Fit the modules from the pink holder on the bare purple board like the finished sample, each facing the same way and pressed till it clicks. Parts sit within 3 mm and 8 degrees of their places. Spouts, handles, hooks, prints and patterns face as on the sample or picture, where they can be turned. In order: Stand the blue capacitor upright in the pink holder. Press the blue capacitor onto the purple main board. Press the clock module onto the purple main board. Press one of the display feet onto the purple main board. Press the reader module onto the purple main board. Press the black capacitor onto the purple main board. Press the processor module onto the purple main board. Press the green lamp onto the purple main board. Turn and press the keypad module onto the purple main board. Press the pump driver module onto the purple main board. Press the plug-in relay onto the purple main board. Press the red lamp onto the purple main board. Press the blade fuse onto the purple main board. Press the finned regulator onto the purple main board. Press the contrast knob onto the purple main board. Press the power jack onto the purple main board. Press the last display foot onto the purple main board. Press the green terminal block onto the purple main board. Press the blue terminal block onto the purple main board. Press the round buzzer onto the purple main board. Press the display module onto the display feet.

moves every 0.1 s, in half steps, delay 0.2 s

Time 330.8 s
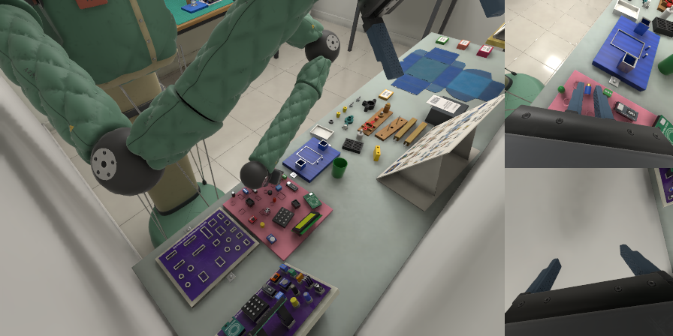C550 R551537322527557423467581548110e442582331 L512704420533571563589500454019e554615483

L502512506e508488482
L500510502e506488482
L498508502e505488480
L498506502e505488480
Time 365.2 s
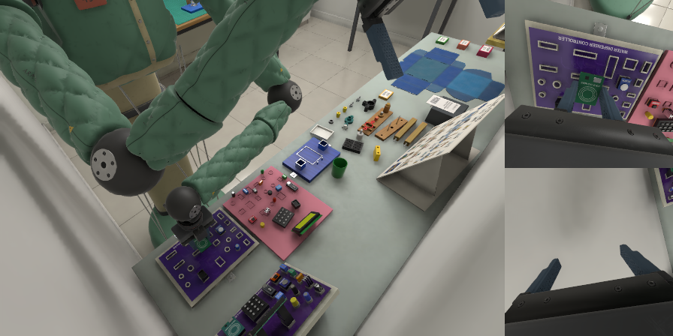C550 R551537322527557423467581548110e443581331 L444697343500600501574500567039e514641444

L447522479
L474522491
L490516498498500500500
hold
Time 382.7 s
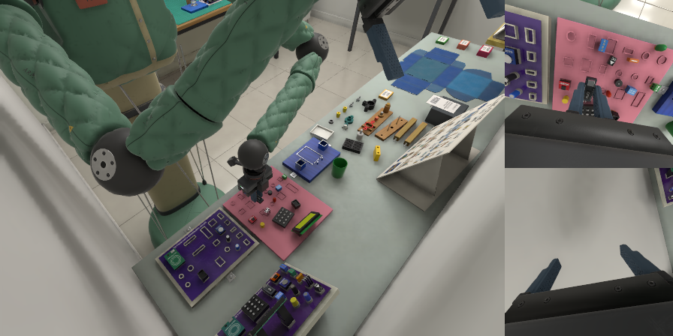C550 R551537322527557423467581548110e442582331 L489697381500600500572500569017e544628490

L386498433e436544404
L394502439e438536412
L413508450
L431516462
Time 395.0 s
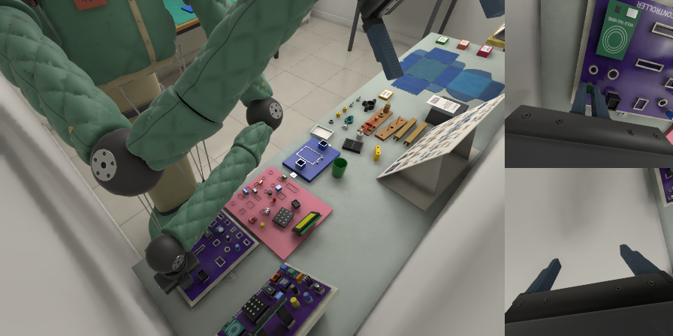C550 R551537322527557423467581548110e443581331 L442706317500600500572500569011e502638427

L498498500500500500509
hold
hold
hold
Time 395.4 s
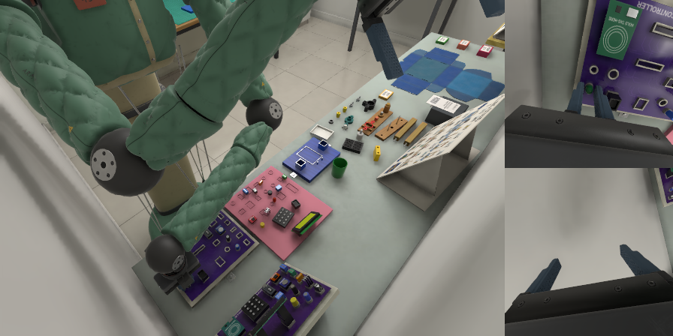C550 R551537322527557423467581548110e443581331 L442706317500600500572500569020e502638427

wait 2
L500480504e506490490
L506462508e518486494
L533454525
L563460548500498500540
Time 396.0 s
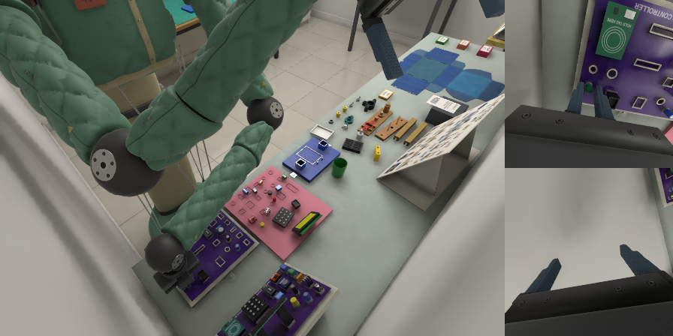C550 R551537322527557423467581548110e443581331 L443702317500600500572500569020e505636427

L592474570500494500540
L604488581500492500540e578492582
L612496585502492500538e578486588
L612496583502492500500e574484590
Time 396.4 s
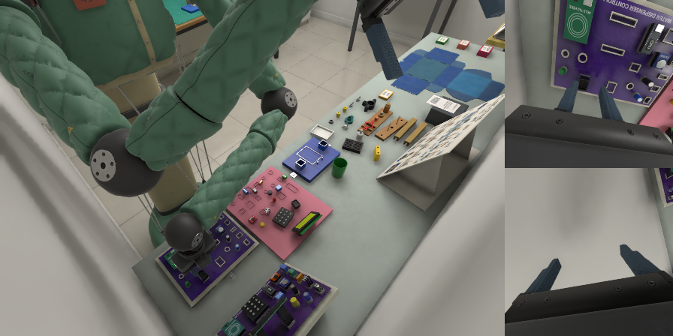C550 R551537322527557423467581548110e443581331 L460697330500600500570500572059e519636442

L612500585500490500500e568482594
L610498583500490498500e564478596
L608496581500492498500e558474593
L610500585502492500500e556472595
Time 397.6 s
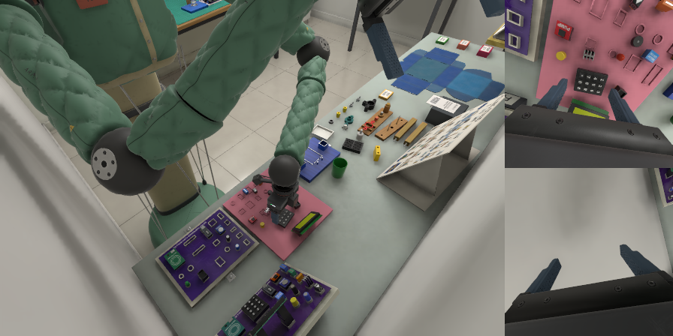C550 R551537322527557422467581548110e442582330 L516701372500600500559500581077e548623492

hold
hold
L498506500
L498516500
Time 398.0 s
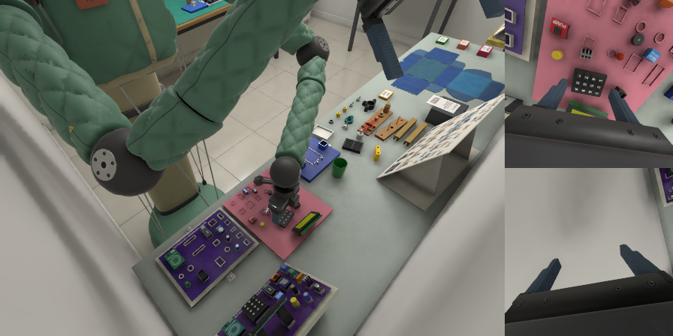C550 R551537322527557423467581548110e442582331 L517702372500600500559500581077e548623492

L496522500
L496522500500498498500
L498518500
L498512502500500500500
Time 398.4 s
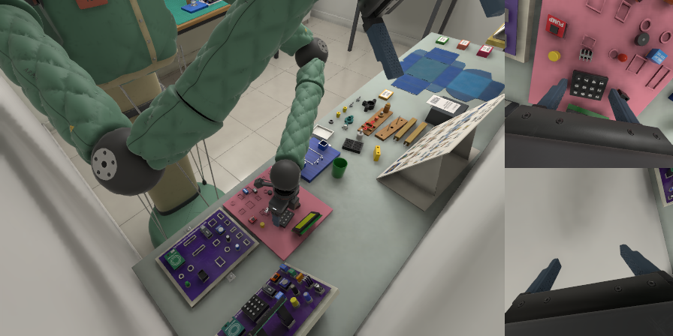C550 R551537322527557423467581548110e442582331 L517707372500600500559500581077e546625492

hold
hold
L498498500500500500460
L498498500500500500460
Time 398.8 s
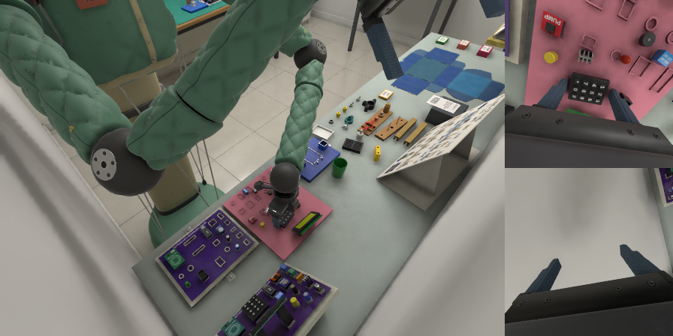C550 R551537322527557423467581548110e442582331 L517709372500600500559500581077e546626492

L496496500500500500460
L496496500500500498460
L498496500500500498490
L498496500500500500490
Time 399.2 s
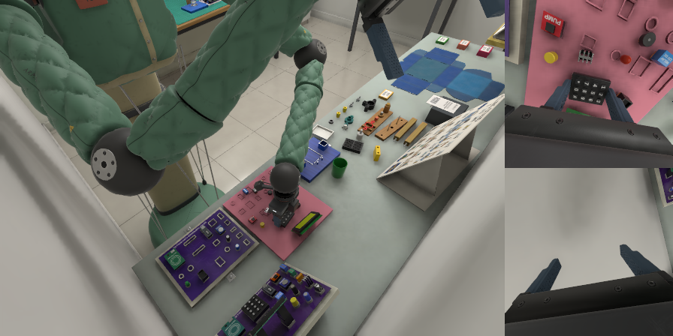C550 R551537322527557423467581548110e442582331 L517709372500600500559500581064e546626492

L498496500500500500490
hold
hold
hold
hold
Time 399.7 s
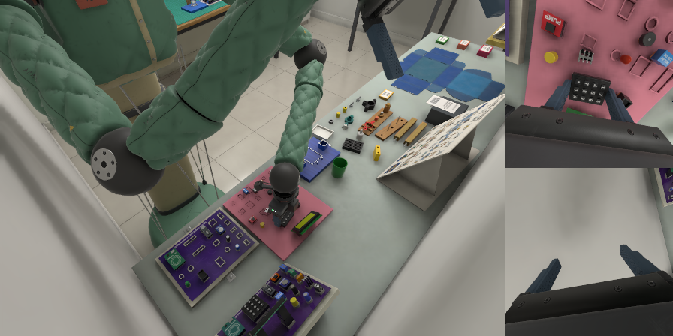C550 R551537322527557423467581548110e442582331 L517709372500600500559500581064e546626492

L496480500
L492460498e510488490
L472438491500508500500e511486480
L446432483500518500500e507490466
L415450474500544500500e501496444
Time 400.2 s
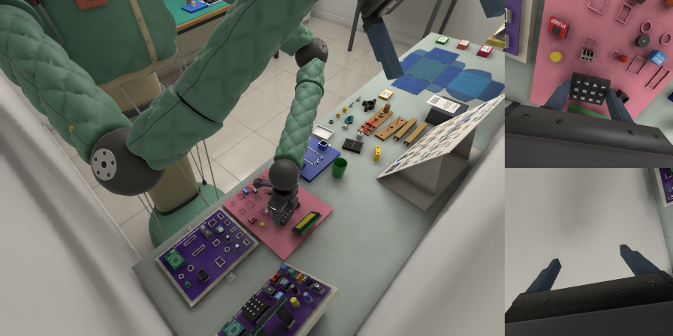C550 R551537322527557423467581548110e442582331 L514702371500600500560500580064e548623491

L397474467502568500500
L385490463502586500500
L383494463500594500500
L383496465500596500500e486492404
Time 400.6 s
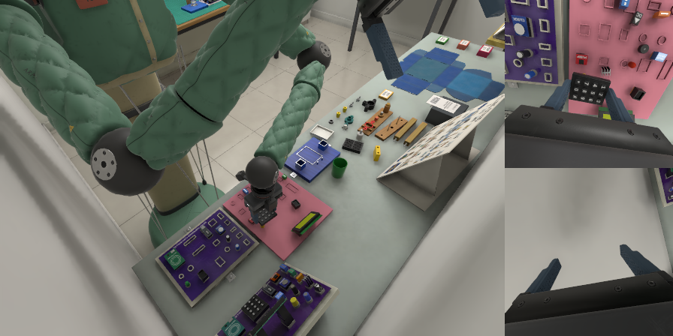C550 R551537322527557423467581548110e442582330 L495695365500600500589499546064e547623478

L383498465500594500500e481488398
L385498465502594500500
L385498465502594502500
L385498465500588502500
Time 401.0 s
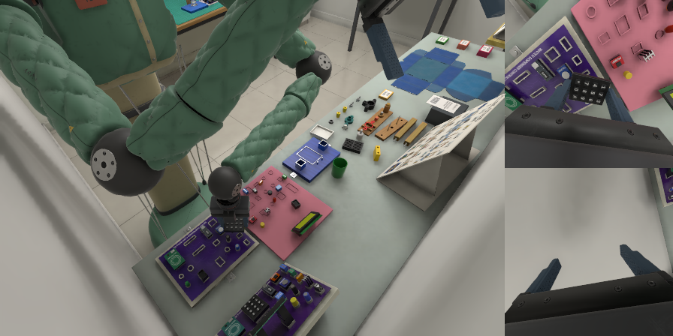C550 R551537322527557423467581548110e442581331 L471695357501600500598499478064e543621458

L391502465500576500500
L407514470500550500500e456500421
L427524478500526500500
L456530489500510500500
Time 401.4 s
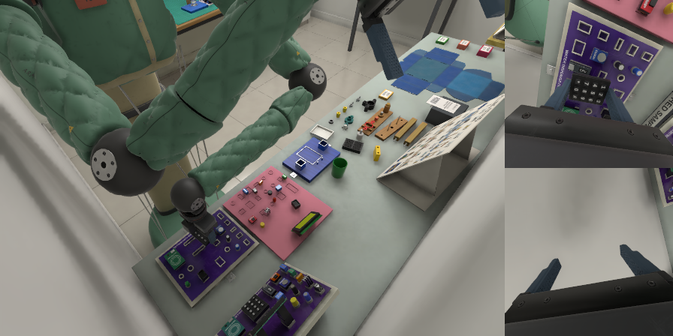C550 R551537322527557423467581548110e442581331 L449697350501600500572500431064e534620438

L478528497
L494516500
L496504500
hold
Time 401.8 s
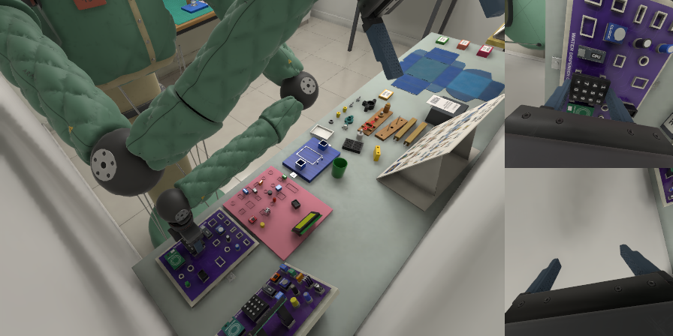C550 R551537322527557423467581548110e443581331 L443703348501600501569500428064e529623435

hold
L498502502
L498506502
L500512502
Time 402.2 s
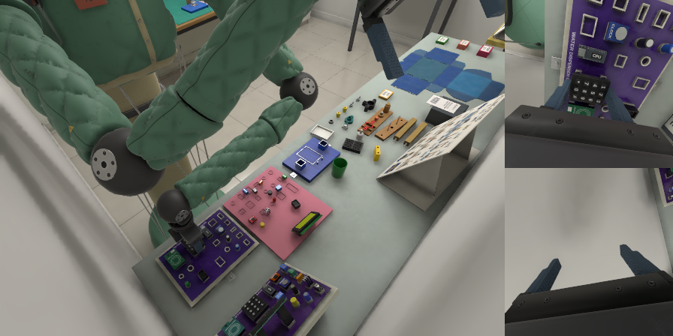C550 R551537322527557423467581548110e442581331 L443703348500600500569500428064e529623435

L498514502
L498518502
L498522504
L500528506500500500500
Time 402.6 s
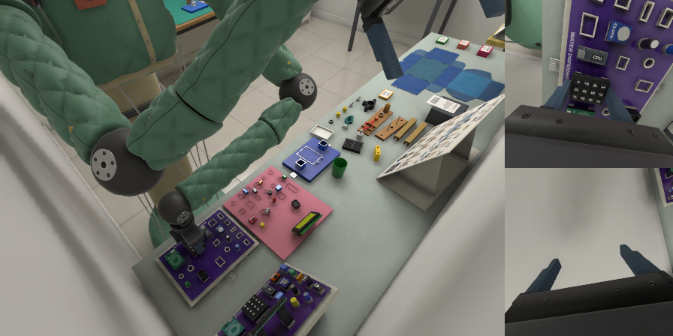C550 R551537322527557423467581548110e442581331 L443705348500600500569500428064e529624436

L500532506
L500530506
L500528506
L500518504
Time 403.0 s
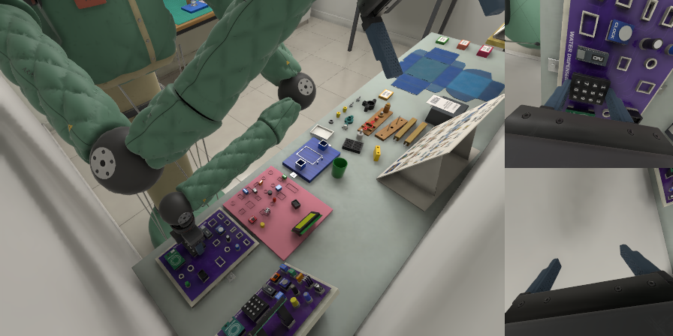C550 R551537323527557422467581548110e442581331 L443706348500600500569500428064e528625436

L498506502
L498500502
L498494502
hold
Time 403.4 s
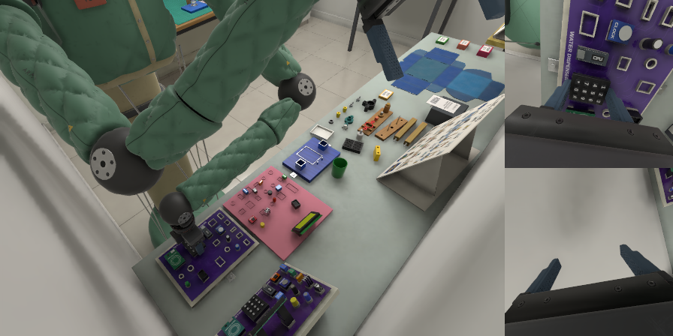C550 R551538322527557423467581548110e442582331 L443706348500600500569500428064e528625436

hold
hold
hold
L498496500500500500510
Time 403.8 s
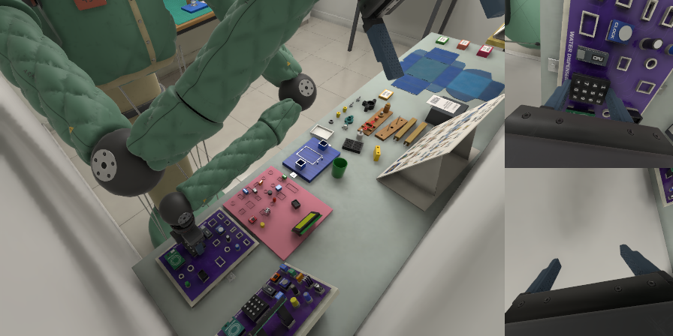C550 R551537322527557423467581548110e443581331 L443706348500600500569500428064e529625436

L498498500500500500509
hold
hold
hold
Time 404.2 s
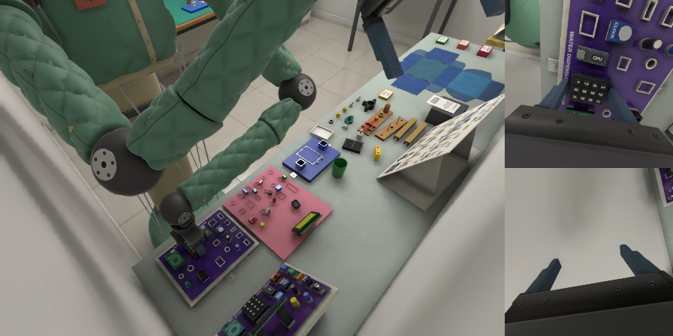C550 R551537322527557423467581548110e443581331 L443706348500600500569500428073e528625436

hold
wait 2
L500478502
L508460506e518480496
L541454521
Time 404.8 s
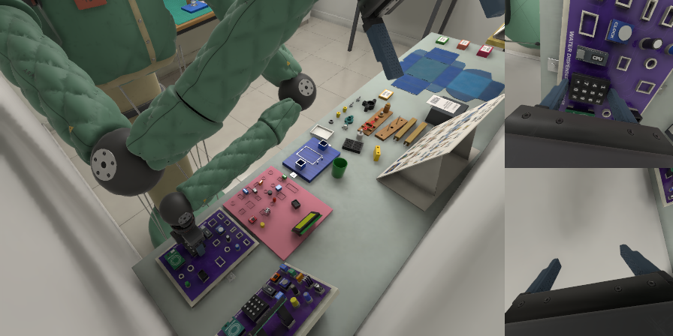C550 R551537322527557423467581548110e442581331 L443705348500600500569500428073e529624436

L577458540500502500460
L607474555
L622488561
L624496561502502498500e572456584
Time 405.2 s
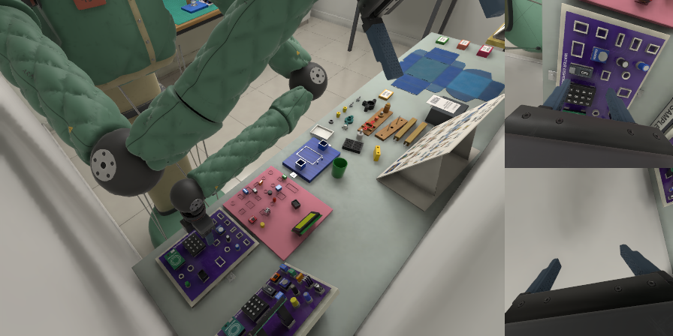C550 R551537322527557423467581548110e443581331 L458697355500600499569500427045e541617446

L622500559e566452582
L599506550500502500500
L577516538
L549522525
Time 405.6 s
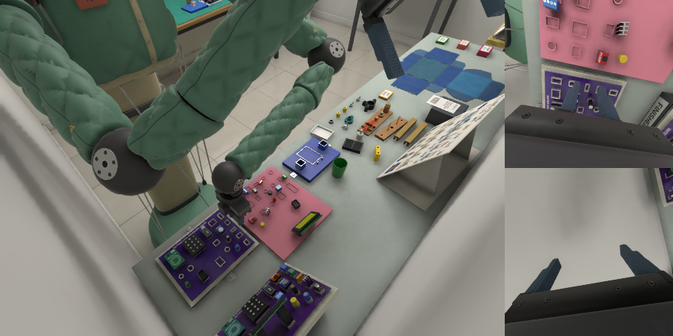C550 R551537322527557422467581548110e442581331 L483697367500600500568500426033e555609464

L522524513
L508516506
hold
hold
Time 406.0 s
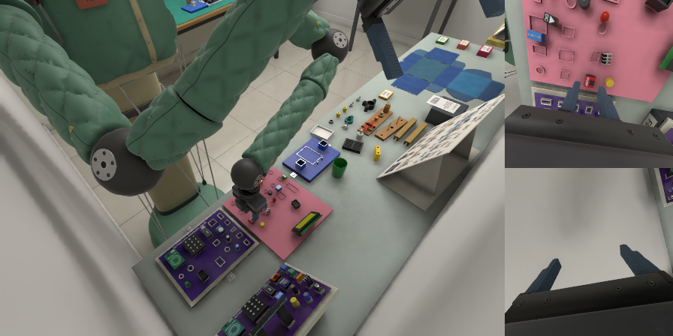C550 R551537322527557423467581548110e442582331 L490702371500600500568500426033e557608470

hold
L496506500
L496516500500498500500
L496524500502496500500
L498524500
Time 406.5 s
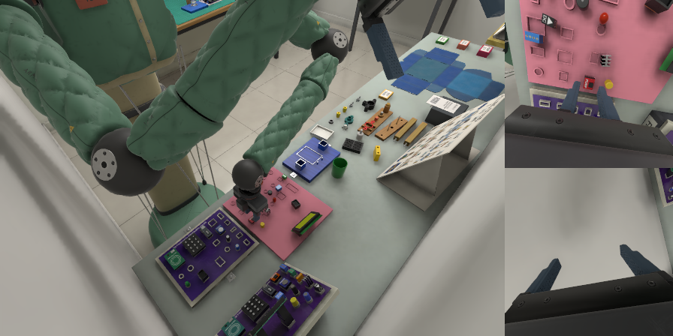C550 R551537322527557423467581548110e442582331 L490703371500600500568500426033e556609470

L498520500
L498512502
hold
hold
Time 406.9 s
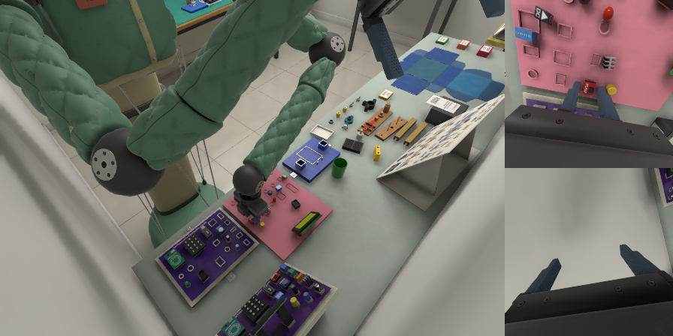C550 R551537322527557423467581548110e442581331 L490708371500600501569501428033e555611470

L498498500500500498467
hold
hold
hold
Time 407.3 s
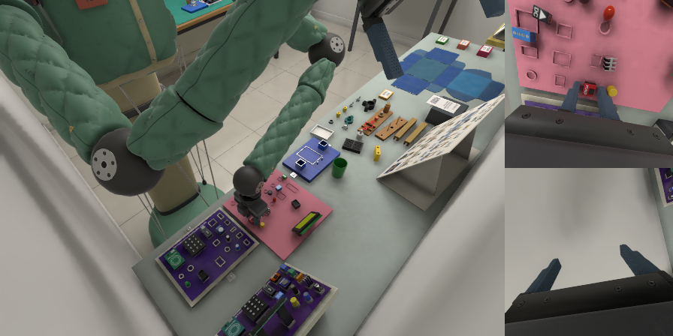C550 R551537322527557423467581548110e442581331 L490709371500600500569500427029e555611470

hold
hold
L494478502
L486458500
L456444497e501490478
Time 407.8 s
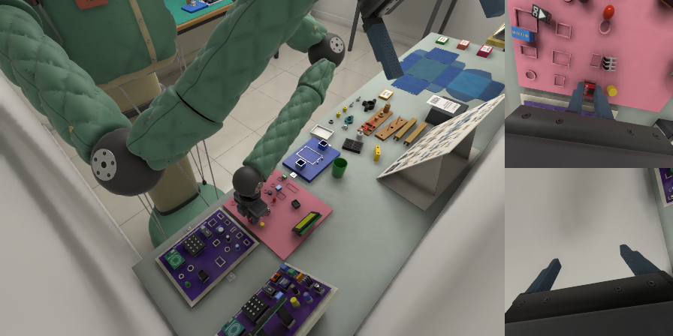C550 R551537322527557423467581548110e442582331 L490709371501600501569500428019e555611470

L422444494500500500500e491500462
L390460491e473520447
L376484491e457538441
L388504493e453540447
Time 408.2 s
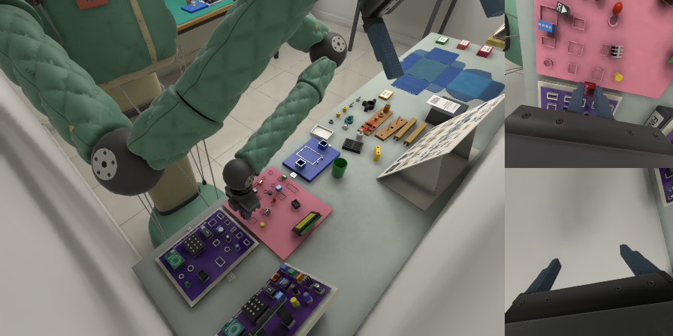C550 R551537322527557422467581548110e442582331 L479698370500600500569500428019e553611463

L412512494
L442522497
L470524501
L488516500
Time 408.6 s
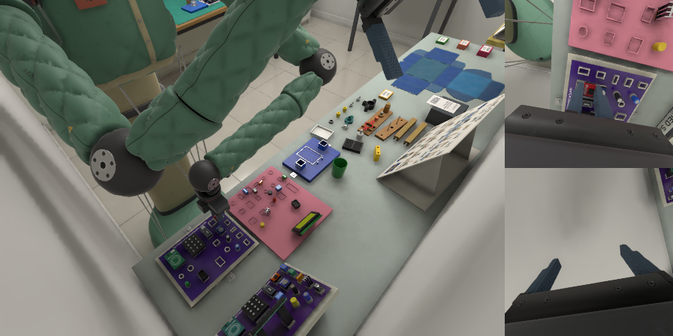C550 R551537322527557423467581548110e442581331 L458699368500600501569500427019e544619455

hold
hold
hold
L498502500
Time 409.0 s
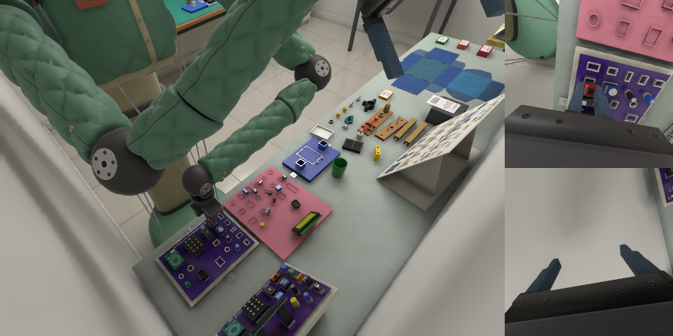C550 R552537322527557422467581548110e442581331 L456703368500600500569500428019e542620454

L498508502
L498512502
L498514502
L498516502
